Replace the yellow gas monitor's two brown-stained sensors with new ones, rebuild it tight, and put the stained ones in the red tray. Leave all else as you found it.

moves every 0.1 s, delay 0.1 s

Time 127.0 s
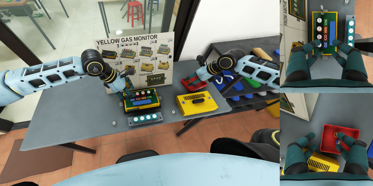C556 R577613351479592533583499556054t519465631i519535631m481535631r481465631e624547266 L489601321545589509518501402029t519522631i519478631m481478631r481523631e397550278 E489556

R446499457493473494500 L472531454
R445500457493473493500 L472535453
R445500457494473493500e488512527 L474533457
R444500457494473492500 L478528463
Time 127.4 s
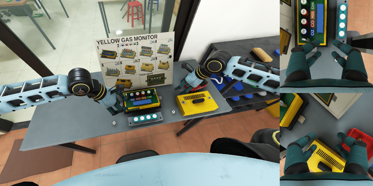C556 R559613337478596519562499579054t519465631i519535631m481535631r481465631e623550270 L480610306545589509519500402029t519522631i519478631m481478631r481523631e387553266 E489556

R445499457495474492500 L483522471499499500500
R445499457496474492500 L489517480
R446500457497474492500 L493513489
R446500457497473491500 L497509495
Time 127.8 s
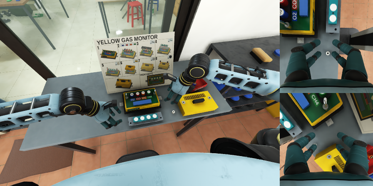C556 R541613323483598507535499594054t519465631i519535631m481535631r481465631e617555282 L473618296545589509520500402029t519522631i519478631m481478631r481523631e382555256 E489556

R446501457498474491500e453519547 L498506498
R447502457499474491500
R451504460500476492500
R458505465500479493500
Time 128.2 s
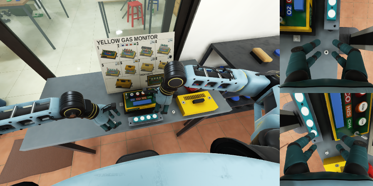C556 R523614309492600501505499600054t519465631i519535631m481535631r481465631e603562297 L472621295545589509520500402029t519522631i519478631m481478631r481523631e381556255 E489556

R469505473500484495500
R479505482500489497500 L501500499
R488506489
R494506494500497500500
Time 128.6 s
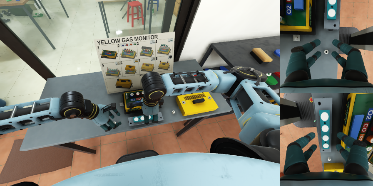C556 R511616299500600500484500599054t519465631i519535631m481535631r481465631e587566306 L473621295545589509520500402029t519522631i519478631m481478631r481523631e382556255 E489556

R498505497500499500500
hold
hold
hold
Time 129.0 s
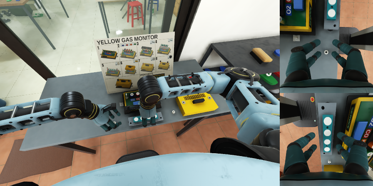C556 R509617298500600500482500598054t519465631i519535631m481535631r481465631e585567307 L473621295545589509520500402029t519522631i519478631m481478631r481523631e382556255 E489556

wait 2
R501500499 L501499499
R502501500
L502499499
hold
L501500500
hold
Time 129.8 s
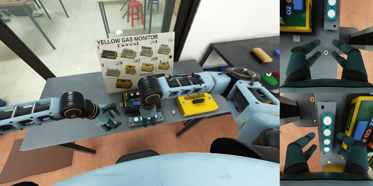C556 R510618298500600500482500598054t519465631i519535631m481535631r481465631e585567306 L473621295545589509520499402029t519522631i519478631m481478631r481523631e382556256 E489556

hold
R500504499500501500500 L500506499t500499500r500499500
R499509498 L501511499t500496499i500507498m500506498r500492498
R499515498 L501515499t500497500i500503500m500502500r500497500
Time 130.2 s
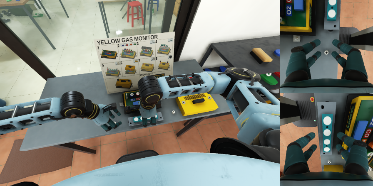C556 R510618298500600500482500598054t519465631i519535631m481535631r481465631e585567306 L473621295545589509520500402029t519522631i519478631m481478631r481523631e382557256 E489556

R500518499500501500500 L501515499501500500500t500495499i500509498m500509498r500491497
R500517500 L500512499t500501501i500499501m500498501r500500501
R500514499 L500508499t500495499i500507498m500507498r500492498
R500509499 L500504499t500501501i500497501m500497501r500504501
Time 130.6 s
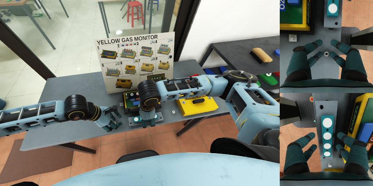C556 R509623298500600500483500599054t519465631i519535631m481535631r481465631e585570305 L473627295545589509520500402018t519518630i519484630m481483630r481516630e383559256 E489556

R501505499 Li500497501m500498501
Lt500503501
R501501499 Lm500497501r500504501
Lm500497501r500503501
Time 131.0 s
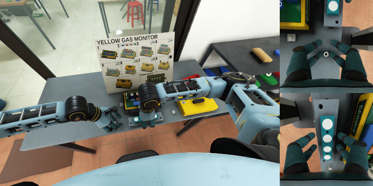C556 R509626298500600500483500599054t519465631i519535631m481535631r481465631e585571305 L473628295545589509520500402021t519519631i519482631m481483630r481518630e383559256 E489556

R500500499
Lm500497501r500503501
Lm500497501
Rt500511500i500490500m500489500r500511500 Lr500503501
Rt500505499i500492499m500492499r500508499 Lm500497501
Rt500504500i500496500m500496500r500504500 Lr500503501
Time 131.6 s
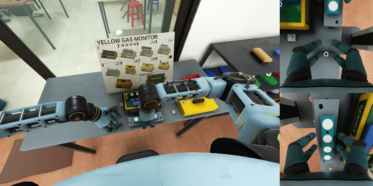C556 R509626298500600500483500599046t519469631i519531631m481531631r481468631e585571305 L473627295545589509520500402023t519519631i519481631m481481631r481519631e383559256 E489556

Rt500501500i500499500m500499500r500505500 Lm500497501
Rt500509499i500489498m500488498r500512498
Rt500516496i500477494m500476493r500523493 Lm500496501r500503501
Rt500521493i500469489m500468488r500530489
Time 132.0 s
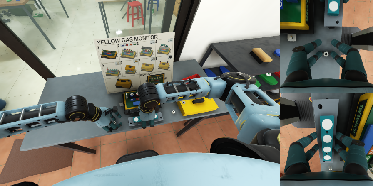C556 R509626298500600500483500599040t519472631i519528631m481528631r481473631e585571305 L473627295545589509520500402023t519519631i519481631m481481631r481519631e383559256 E489556

hold
R500496499t500519494m500470488
R500490500t500518494 Lr500503501
R499479505
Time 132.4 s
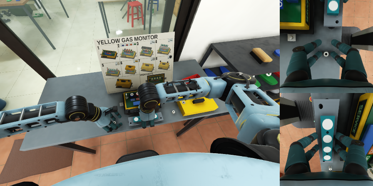C556 R509626298500600500483500599038t519474631i519528631m481527631r481474631e585571305 L473627295545589509520500402023t519519631i519481631m481480631r481520631e382559256 E489556

R498468514e498483508
R496459526 Lm500498501
R493453538500499500500
R491454549
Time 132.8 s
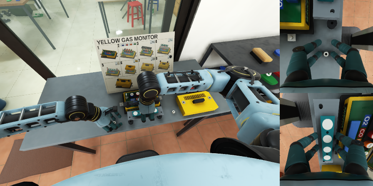C556 R508615303500600500483500599038t519474630i519528631m481527631r481473631e585566307 L473627295545589509520500402023t519519631i519481631m481480631r481520631e382559256 E489556

R490461557
R490473558 Lr500502501
R491486554
R493499542 Lm500499500
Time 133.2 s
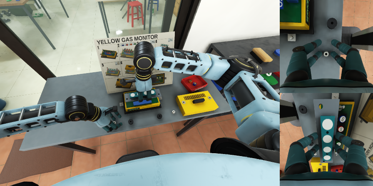C556 R505603322500600499482501598038t519474630i519528631m481527631r481473631e581559311 L473627295545589509520500402023t519519631i519481631m481480631r481520631e383559256 E489556

R496509527501499500500
R498513513
R500512505
R500508501
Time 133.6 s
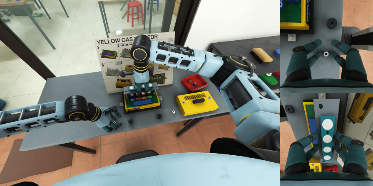C556 R504605331500600499482501598038t519474630i519528631m481527631r481473631e577559312 L473627295545589509520500402023t519519631i519481631m481480631r481520631e383559256 E489556

hold
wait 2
Lm500501500r500501500
hold
R501500499
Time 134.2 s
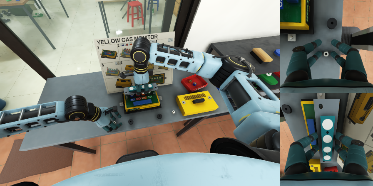C556 R504607331500600500482500598038t519474630i519528631m481527631r481473631e577560312 L473627295545589509520500402023t519519631i519481631m481480631r481520631e382559256 E489556

R500502499
R500505499
R500506499
R500505499
R500503499
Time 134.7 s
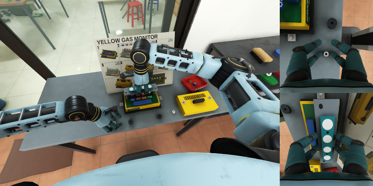C556 R503608331500600500482500598038t519474630i519528631m481527631r481473631e577560311 L473627295545589509520500402023t519519631i519481631m481480631r481520631e383559256 E489556

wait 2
Lm500501500
hold
Lr500499500
R501501499 Lr500499500
R501504499 Lm500502499
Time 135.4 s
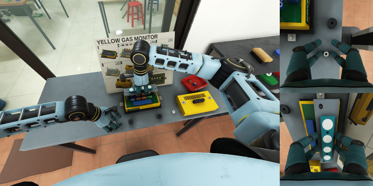C556 R503609331500600500482500598038t519474630i519528631m481527631r481473631e577561311 L473627295545589509520500402023t519519631i519481631m481480631r481520631e382559256 E489556

R501506499
R501507499
R500507499 Lm500500501
R500505499e500499500 Lm500499501
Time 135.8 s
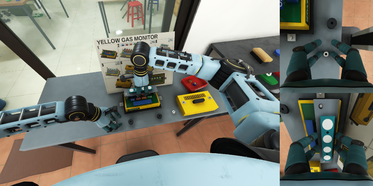C556 R503611331500600500482500598038t519474630i519528631m481527631r481473631e577562311 L473627295545589509520500402023t519519631i519481631m481481631r481520631e382559256 E489556

R500503499
Lm500499500
hold
hold
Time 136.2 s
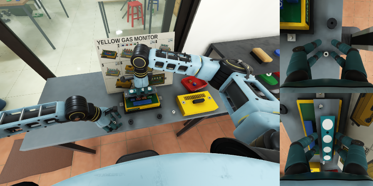C556 R503613331500600500482500598038t519474630i519528631m481527631r481473631e577562311 L473627295545589509520500402023t519519631i519481631m481481631r481520631e383559256 E489556

R501504500
R501507500 Lm500499500
R501511499 Lm500498500
R500510499
R500509499
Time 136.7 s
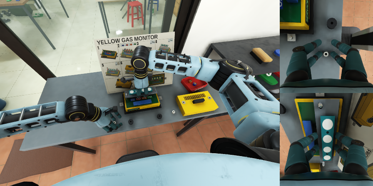C556 R503615331500600500482500598038t519474630i519528631m481527631r481473631e577562311 L473627295545589509520500402023t519519631i519481631m481481631r481519631e383559256 E489556

R500506499
Lm500501500
hold
hold
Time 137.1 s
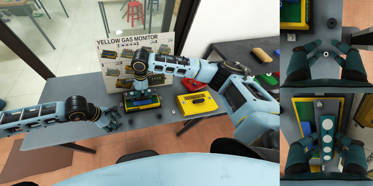C556 R503617331500600500482500598038t519474630i519528631m481527631r481473631e577564311 L473627295545589509520500402023t519519631i519481631m481480631r481519631e383559256 E489556

Rt500509498i500484496m500484496r500515496 Lt500495500i500505500m500504500r500495500
Rt500499500i500499500m500499500r500499500 Lm500504500
Rt500498500i500502500m500502500r500498500 Lt500495500i500505500m500504500
Rt500496500i500504500m500504500r500496500 Lt500496500i500504500m500504500r500495500
Rt500493500i500507500m500507500r500493500 Lt500498499i500503499m500502499r500496499
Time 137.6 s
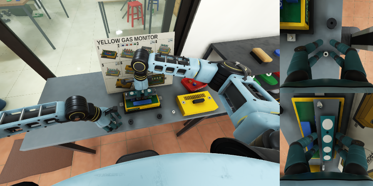C556 R503617331500600500482500598041t519472631i519529631m481529631r481472631e577564311 L473627295545589509520500402014t519515631i519485631m481484631r481517631e383559256 E489556

Rt500493500r500493500 Lt500494498i500508497m500508497r500491497
Rt500496500i500504500m500504500r500495500 Lt500491496i500514494m500513495r500485494
Ri500501500r500498500 Lt500490496i500515494m500515494r500484493
hold
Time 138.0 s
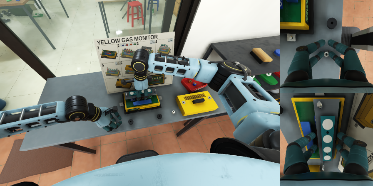C556 R503617331500600500482500598054t519465631i519535631m481535631r481465631e577564311 L473627295545589509520500402001t519509629i519492629m481487630r481513630e383559256 E489556

Lt500505502i500493503m500500501r500499501
R501496499 Lm500499501
R501490499 Lt500505502m500500502
R503481498500500501500 Lr500499501
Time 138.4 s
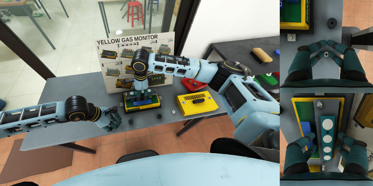C556 R503617331500600500482500598054t519465631i519535631m481535631r481465631e577564311 L473627295545589509520500402002t519510630i519492629m481486631r481513631e383559256 E489556

R508472495500500503500 Li500498501
R519467490499501506500 L501498499
R533468482498501510500 L502493499
R544474476497501513500 L504483504
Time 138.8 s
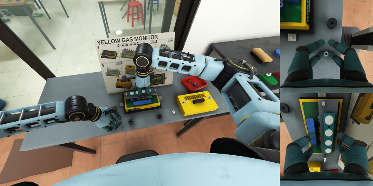C556 R506609330497600500482499598054t519465631i519535631m481535631r481465631e581561310 L473627295545589509520500402009t519512631i519488631m481486632r481514632e383559256 E489556

R550481472496500515500 L508472512m500503499r500497499
R550494472496500515500 L513465524500501501500
R549510473496500514500 L519461536e518485534
R548525474496501514500 L523460545500502500500m500503498e523484539
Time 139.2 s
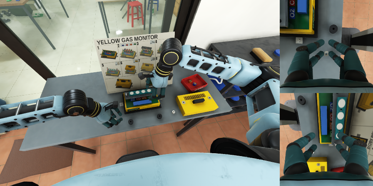C556 R520602322481598498483499598054t519465631i519535631m481535631r481465631e602559299 L474620298545589509520500402009t519512631i519488631m481486632r481514632e383557259 E489556

R549534473496501515500 L525459549r500497498
R547535474497501515500 L524460548m500503498r500496498
R542531476498501513500 L522463544
R533525481498501510500 L519472537m500504499
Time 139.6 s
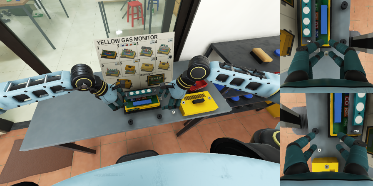C556 R535612313464593494484500599054t519465631i519535631m481535631r481465631e620554276 L482607314544589508518500402009t519512631i519488631m481486631r481514631e392552271 E489556

R522519487498500506500 L514484529501501500500
R513514492499500503500 L509498519
R505510495 L504507510r500496498
R502506497500500501500 L501512503m500505498
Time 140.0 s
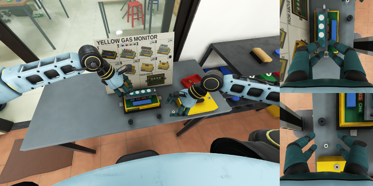C556 R544619308456589493484500599054t519465631i519535631m481535631r481465631e624548265 L488600325544589507517500401009t519512631i519488631m481486631r481513631e399550279 E489556

R500503498 L499510500
L499507499
Lr500495498
Lr500495499
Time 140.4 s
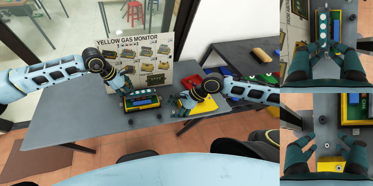C556 R545621308455589493484500599054t519465631i519535631m481535631r481465631e625547265 L488603326544589508517500401009t519512631i519488631m481487631r481514631e400551280 E489556

hold
Lr500494499
hold
Lr500494498
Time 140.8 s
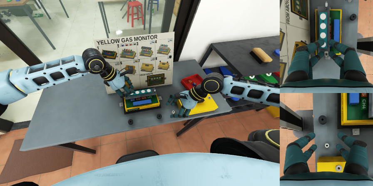C556 R545621308455589493484500599054t519465631i519535631m481535631r481465631e625547265 L488604326544589508517500401009t519512631i519488631m481487631r481514631e400551279 E489556

Lm500505499
R499499499
R498499499 L498500498
Lm500506498r500494498
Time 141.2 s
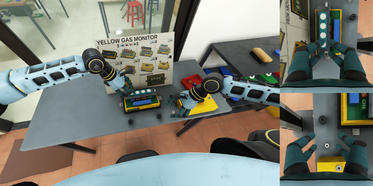C556 R545621308455589493484500599054t519465631i519535631m481535631r481465631e625547265 L488604326544589508517500401009t519512631i519488631m481487631r481513631e400551279 E489556

hold
L499499499
hold
hold
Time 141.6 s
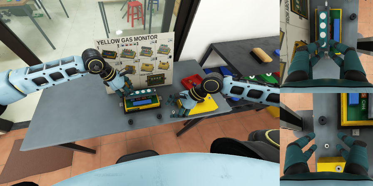C556 R544621308455589493484500599054t519465631i519535631m481535631r481465631e625548265 L488604326544589508517500401009t519512631i519488631m481487632r481513631e400551279 E489556

R500503499t500512501i500488500m500488500r500512500 L499503499m500507497r500494497
R500507500 L499508499
R500512500t500512500i500488500m500488500r500512500 L499513499
R500514499t500502499i500496499m500496499r500503499 L499516499
R500513499t500504499i500494499m500494499r500505499 L499516499r500493498
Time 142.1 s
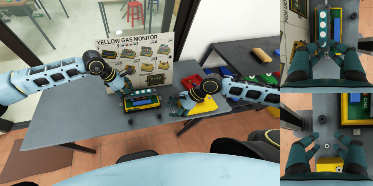C556 R544623308455589493484500599033t519476631i519525631m481525631r481475631e625548266 L488606326544589508517500401009t519512631i519488631m481487631r481513631e400552279 E489556

R500510499500500499500t500502499i500498499m500497499r500502499 L499513498
R499506499t500504499i500496499m500495499r500504499 L499509498m500506498
R499504499t500502500 L499506499
Rt500499500i500499500m500499500r500500501 Lr500492497
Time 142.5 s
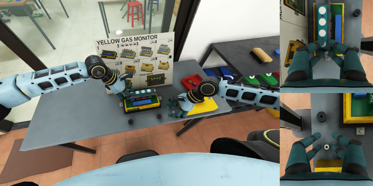C556 R544627308455589493484500599026t519479630i519521630m481521631r481478630e624550267 L488611326544589508517500401009t519512631i519488631m481487631r481513631e400554279 E489556

Rt500501500i500497500m500498500r500502500
Rt500500501i500500501m500499500r500500501
Rt500501500i500498500m500498500r500502500
Rt500501500i500498500m500498500r500502500
Rt500502500m500497500r500503500 Lr500492497
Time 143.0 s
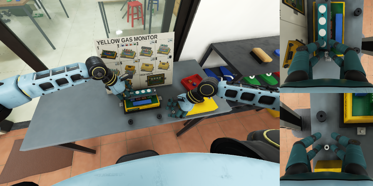C556 R544628308455589493484500599022t519481630i519518630m481518630r481481631e624550267 L488612326544589508517500401009t519512631i519488631m481487631r481513631e400555279 E489556

Rt500505499i500493498m500493498r500507498 Lt500507500i500493500m500498498r500500498
Rt500509498i500488496m500488496r500512496 Lm500497498r500501498
Rt500503501i500497501m500497501r500503501 Lm500496498r500502498
Rt500502502i500500502m500504502r500496502 Lm500497499r500502499
Rt500498501i500503502m500501501r500500501 Lm500496501r500504500
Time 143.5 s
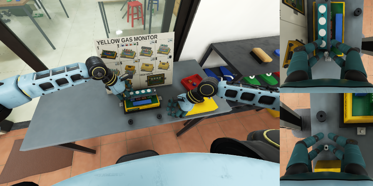C556 R544628308455589493484500599007t519487629i519510628m481512629r481486629e624550267 L488612326544589508517500401021t519519631i519482631m481485629r481514630e400555279 E489556

Rt500503498i500495498m500494497r500507497 Lm500497502r500504502
Rt500510496i500485494m500484494r500517494 Lr500504502
Rt500510496i500485494m500484494r500517494
Rr500515494
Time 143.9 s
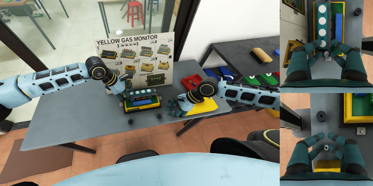C556 R544628308455589493484500599003t519489629i519508629m481512630r481487630e624550267 L488612326544589508517500401023t519519631i519481631m481481631r481518631e400555279 E489556

Rt500502499i500497499m500489496r500511496
Rt500495503i500508504m500501501r500500501
Ri500509503
Ri500507503 L500499498
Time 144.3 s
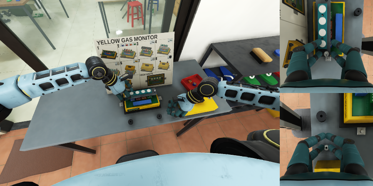C556 R544628308455589493484500599000t519491629i519505628m481512630r481487631e624550267 L488612326544589508517500401023t519519631i519481631m481481631r481520631e400555279 E489556

hold
L500495499
Rm500499500 L499490499
R499497499 L499482499500498500500
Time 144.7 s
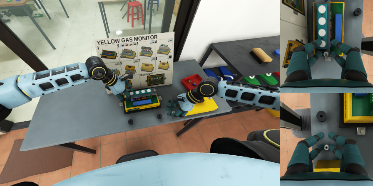C556 R544627308455589493484500599009t519488631i519512631m481514631r481487631e624550267 L488611326544589508517500401023t519519631i519481631m481481631r481520631e400555279 E489556

R499492499r500502500 L498474497500496500500
R495482502m500498500 L494472494499490503500
R489472508 L487479488498480506500
R480464517m500497500 L480490482496467509500e491478494
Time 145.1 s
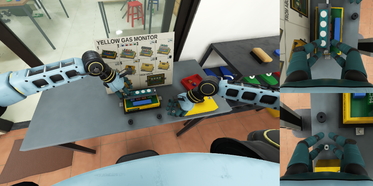C556 R544625308455589493484500599009t519488631i519512631m481514632r481487632e624550266 L487604325543590510521500402023t519519631i519481631m481481631r481520631e399551278 E489556

R470461527500499500500 L473499476494456511500e492481493
R463460533m500497499r500503499 L470504473491449512500e495484495
R459459536e474517547 L467506472488445512500e498488496
R459461535 L467508472486444511500
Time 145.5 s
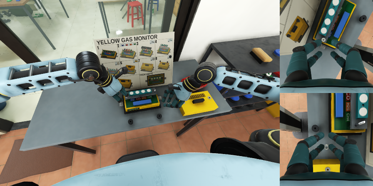C556 R536613316456589492483500599009t519487631i519512631m481513632r481486632e621554275 L479602319526595520561500421023t519519631i519481631m481481631r481520631e396545276 E489556

R462463533501499500500m500497499 L466507472485444509500
R467472527r500503498 L467507473484446507500
R474484521 L469506475485450504500
R482497514m500497498 L475506478487458502500
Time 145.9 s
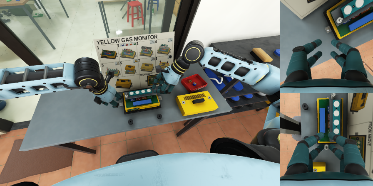C556 R524601328456589491482501598009t519487631i519512631m481513632r481487632e611557289 L468605310505599513596499474023t519519631i519481631m481481631r481520631e394543274 E489556

R490507507r500504498 L481504484490469501500
R496511502m500496498 L489503489493481500500
R500511500 L494501494496490500500
R501507500
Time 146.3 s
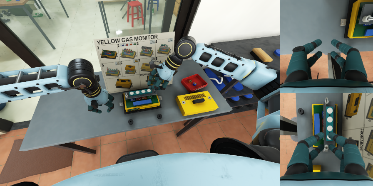C556 R519601331456589492482500598009t519487631i519512631m481513631r481487631e607559294 L461606304500600502599499514023t519519631i519481631m481481631r481520631e391544271 E489556

Rr500504499
R500501499
hold
hold
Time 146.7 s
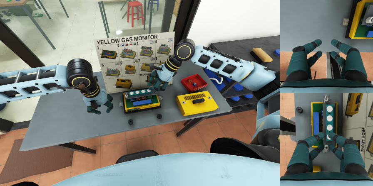C556 R519603332456589492482500598009t519487631i519512631m481513631r481487631e607560293 L460606304500600500598500518023t519519631i519481631m481481631r481520631e391544271 E489556

R500504499
R501508499
R501514499m500495499
R500516499
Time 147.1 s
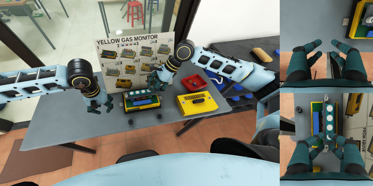C556 R519604332456589492482500598009t519487631i519512631m481513631r481487631e607560293 L460606304500600500598500518023t519519631i519481631m481481631r481520631e391544271 E489556

R500516499r500505499
R500514498
R500510498
R500506499m500495498
